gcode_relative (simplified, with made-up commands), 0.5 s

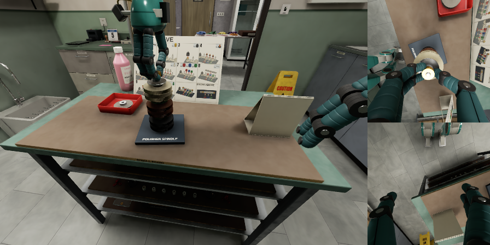R 370 -107 195, 0 0 -100, 0 100 0, 126, tips 0 -75 146, 12 74 147, -12 74 147. L 463 267 195, 0 1 -100, 99 11 0, 13, tips 0 17 144, 12 -13 146, -12 -14 146. Base. Camera 184 41 305, 70 37 -60, 47 -88 0

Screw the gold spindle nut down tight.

T2 G91 G1 X0.4 Y0.1 Z-0.2 A0.0 B0.1 C-39.0 S0.0
